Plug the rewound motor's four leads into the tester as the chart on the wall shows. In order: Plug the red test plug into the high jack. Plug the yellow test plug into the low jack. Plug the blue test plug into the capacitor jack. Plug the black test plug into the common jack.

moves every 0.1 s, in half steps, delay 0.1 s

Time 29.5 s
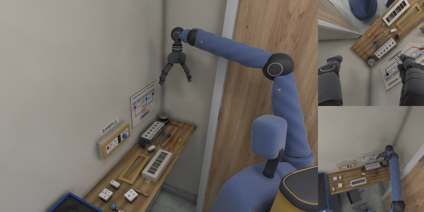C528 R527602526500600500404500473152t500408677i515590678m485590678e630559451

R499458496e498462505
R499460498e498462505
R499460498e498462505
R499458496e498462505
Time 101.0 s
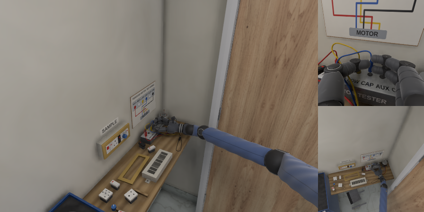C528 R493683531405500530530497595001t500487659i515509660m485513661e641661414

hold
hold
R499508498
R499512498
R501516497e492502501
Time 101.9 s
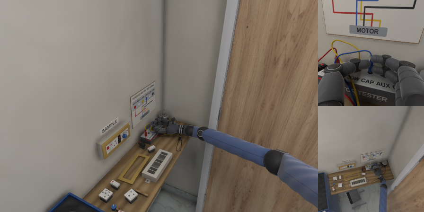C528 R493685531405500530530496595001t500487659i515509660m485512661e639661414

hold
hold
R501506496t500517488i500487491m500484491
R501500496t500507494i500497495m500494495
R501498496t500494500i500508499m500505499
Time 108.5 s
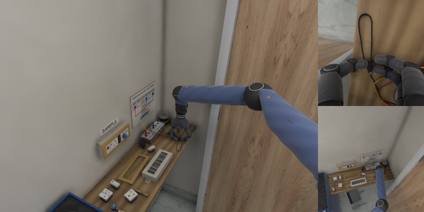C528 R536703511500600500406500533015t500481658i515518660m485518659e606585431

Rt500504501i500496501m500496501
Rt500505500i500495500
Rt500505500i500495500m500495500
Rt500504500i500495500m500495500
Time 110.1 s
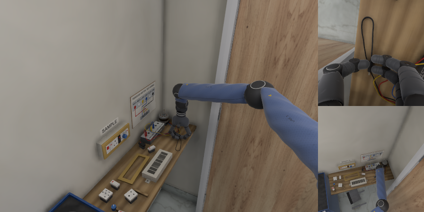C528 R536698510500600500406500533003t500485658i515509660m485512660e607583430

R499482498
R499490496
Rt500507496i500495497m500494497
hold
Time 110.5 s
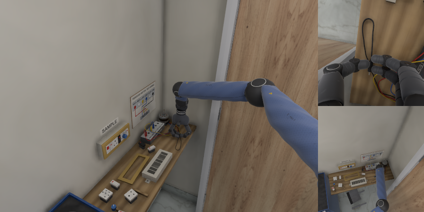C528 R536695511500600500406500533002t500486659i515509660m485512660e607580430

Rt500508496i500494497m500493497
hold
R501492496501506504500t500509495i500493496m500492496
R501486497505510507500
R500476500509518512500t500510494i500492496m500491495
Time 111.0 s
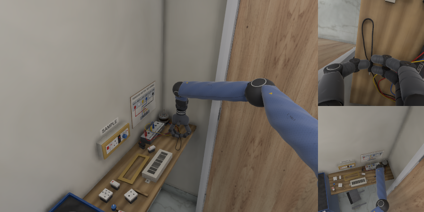C528 R536695510499600501406499535002t500486659i515509660m485512661e608580430

R496470499512524517500
R493468505511526519500t500511494m500490495
R490468508510528522500t500511493i500491495
R486470509511528524500t500512493m500489495
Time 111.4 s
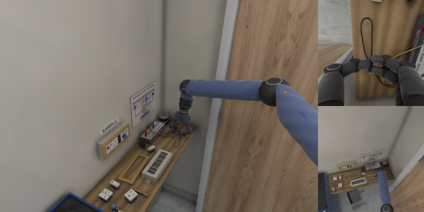C528 R535690512489599509414486548002t500486659i515509660m485512660e623580430

R485472512511528524500i500490494m500489494
R484472514509528526500t500513492m500488494e554520496
R481474518508526527500
R480474520508526527500t500514491i500489493m500487493
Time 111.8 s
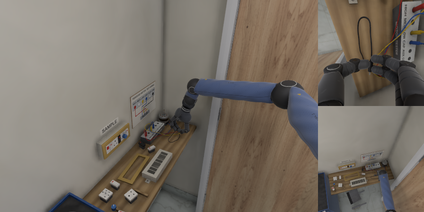C528 R532684515475595520430468564002t500486659i515509660m485512661e636582429

R477478519506526528500
R478480521506526530500
R476482521506524530500
R476484521505524530500t500515490i500488493m500486492
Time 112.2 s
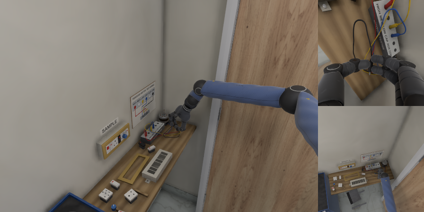C528 R527680520462588530451454574002t500486659i515509660m485512661e646588428

R474484522503524531500
R475486524503522531500t500516490m500485492
R475486524503522533500t500517489i500487492e525548493
R474488522501520533500e523550492
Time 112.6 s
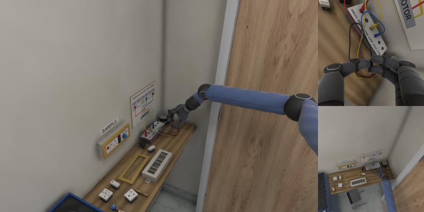C528 R522676526450577539476444580002t500486659i515509660m485512661e651597427

R473490520500520534500t500518488i500486491m500484491e515552495
R473492520500520534500
R475496520500518534500t500519487i500485491m500483490
R478494521500516534500
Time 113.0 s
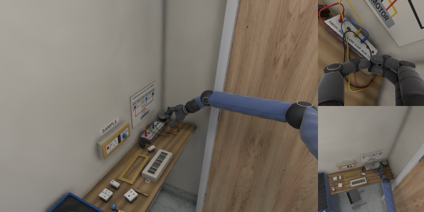C528 R516675532440564547503443582001t500486659i515509660m485512661e655606425

R479496518498516537500
R478496516498516537500t500520486i500484490m500482489
R478498516498514537500e500562489
R478498514496512537500
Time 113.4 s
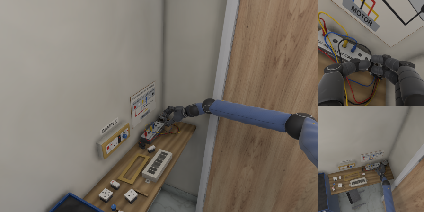C528 R511673537431549554527449582001t500487659i515509660m485512661e657619423

R479498512496510537500
R483502511496510537500
R484504510496510537500
R486504507495508538500e484568485
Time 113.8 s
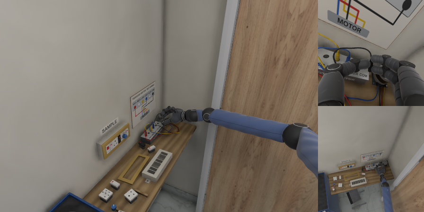C528 R507673540425532558546462580001t500487659i515509660m485512661e657631421

R486502507495506538500
R488502507495506538500
R488508502495504538500
R491508503496502536500
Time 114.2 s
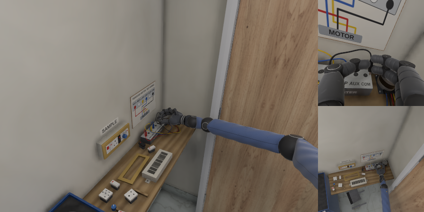C528 R505673543422515561558481579001t500487659i515509660m485512661e654644418

R490510502496502531500e467556486
R491518499499502520500
R494524496
R497518497
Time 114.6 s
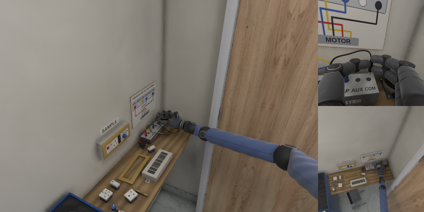C528 R503676544421501562562496579001t500487659i515509660m485512661e649655415

R499512496
R499506496
hold
hold
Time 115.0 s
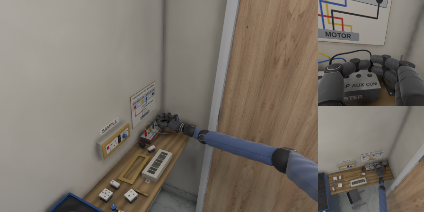C528 R503680544421500562562496579001t500487659i515509660m485512661e648658414

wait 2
R494498500
R491498503
R489498506
R489500506
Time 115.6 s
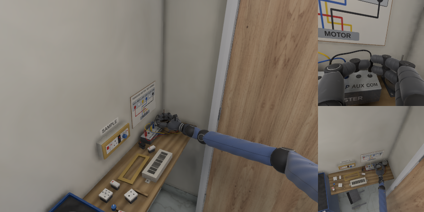C528 R502680544421500562562496579001t500487659i515509660m485512661e647658414

R490502502
R494502500
R499504498
R499506498
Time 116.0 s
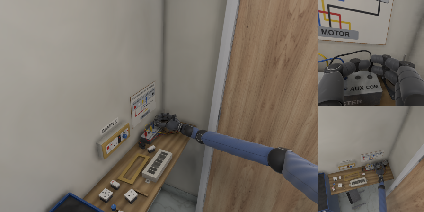C528 R500681546421500562562496579001t500487659i515509660m485512661e644658414

R499506498
R499506498
R499506498
R499504496
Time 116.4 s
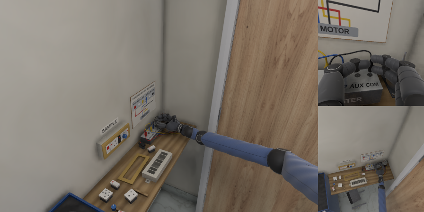C528 R501683546421500562562496579001t500487659i515509660m485512661e643659414

hold
R499502496
hold
hold
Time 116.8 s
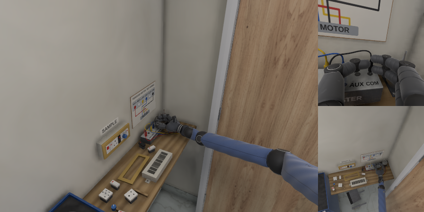C528 R501684546421500562562496579001t500487659i515509660m485512661e643660414

R499506496
R499512496
R499516496
R499516496e488502502
R499518496e490502502
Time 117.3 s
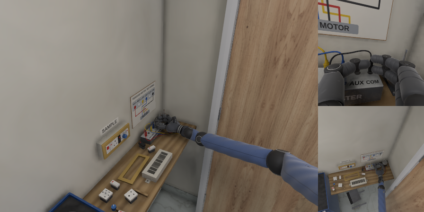C528 R501685546421499562562496579001t500487659i515509660m485512661e642661414

R499520496
R499520496
hold
hold
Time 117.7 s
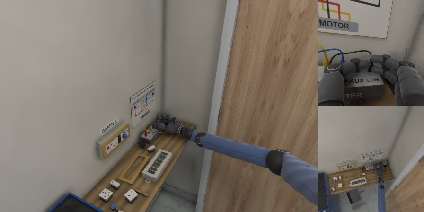C528 R501686546421499562562496579001t500487659i515509660m485512661e642660414

R499506496t500517488i500486491m500484491
R499500496t500507494i500497495m500494495
R499498496t500495500i500509499m500505499
Rt500490501i500513499m500509499
Rt500489502i500513501m500510500
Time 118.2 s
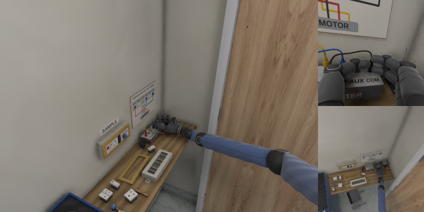C528 R500686546421500562562496579003t500486658i515510659m485513660e642660414

Rt500491500i500507501m500510501
Rt500497500m500508501
Rt500499499
R502494493t500496500i500503500m500506500
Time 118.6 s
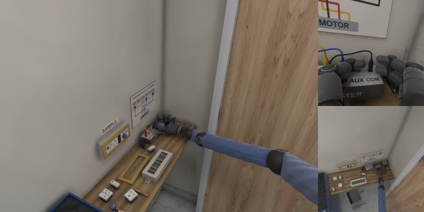C528 R501686546421500562562496579024t500476659i515522660m485523660e643660414

R515492484t500486500i500511500m500514499
R534488471499500498500t500479507i500518509m500520508
R550476463491500488500t500479509m500512508
R562462459484500480500t500492507i500510507m500505507e591438499
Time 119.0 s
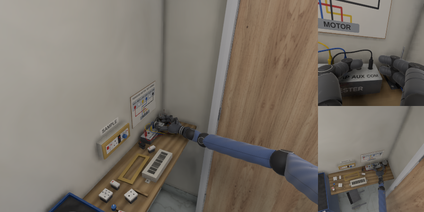C528 R505685543421501562562496579046t500465660i515531662m485536662e649660412

R566444453480500475500t500500503e597420499
R561436446477500472500t500503501m500498501e586434492
R554426444479500471500m500499501e570440494
R545426448480498475500t500501500e547456496
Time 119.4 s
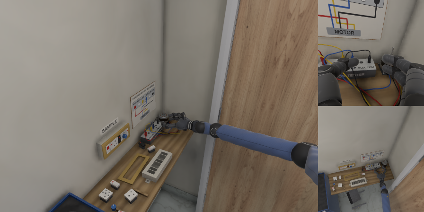C528 R518676533424521561562496578061t500457668i515540669m485541668e669647411

R531436461485498482500e525468499
R518454474489498487500
R506474487
hold
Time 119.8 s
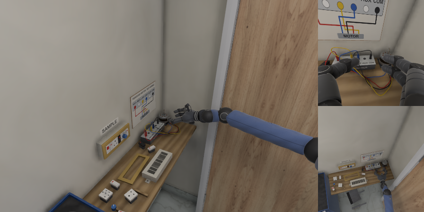C528 R526664525428537559562496579060t500458668i515540669m485541669e677639410

R497496497499500498500
hold
hold
hold
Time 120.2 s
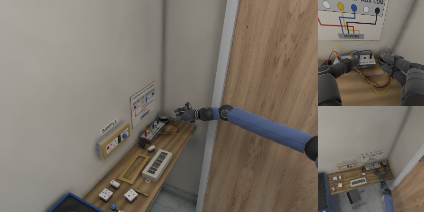C528 R526663524428539558562496579060t500458668i515540669m485541669e677638410

hold
R497496499
R496496499
hold
hold
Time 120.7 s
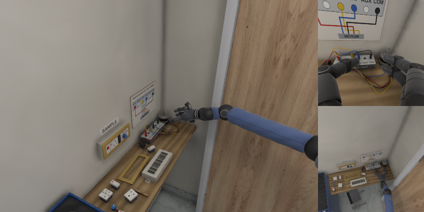C528 R526663525428539558562496579060t500458668i515540669m485541669e677638411

hold
hold
hold
hold
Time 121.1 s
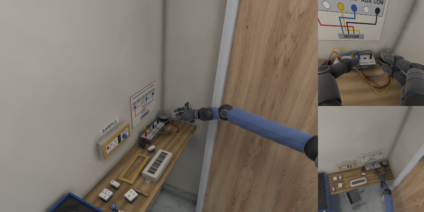C528 R526663525428539558562496579060t500458668i515540669m485541669e677638411

hold
hold
hold
hold
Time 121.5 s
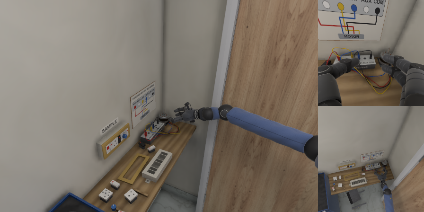C528 R526663525428539558562496579060t500458668i515540669m485541669e677638411

done
